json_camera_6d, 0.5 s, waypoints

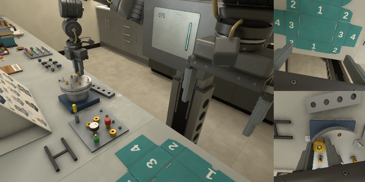R -285 -95 848, -2 85 53, 83 31 -46, 24. L 142 34 315, -3 84 53, -65 -42 63, 110. Base. Camera 517, 3 -84 -53
{"right": {"position": [-0.285, -0.095, 0.848], "rotation": [0.552, -0.433, 0.713, 0.834, 0.311, -0.456], "gripper": 0.024}, "left": {"position": [0.142, 0.034, 0.315], "rotation": [-0.760, 0.331, -0.559, -0.649, -0.420, 0.634], "gripper": 0.110}, "base": [0.000, 0.000, 0.000]}

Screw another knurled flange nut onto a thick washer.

{"right": {"position": [-0.285, -0.105, 0.841], "rotation": [0.550, -0.434, 0.714, 0.835, 0.310, -0.455], "gripper": 0.039}, "left": {"position": [0.142, 0.034, 0.314], "rotation": [-0.760, 0.331, -0.559, -0.649, -0.420, 0.634], "gripper": 0.110}, "base": [0.000, 0.000, 0.000]}
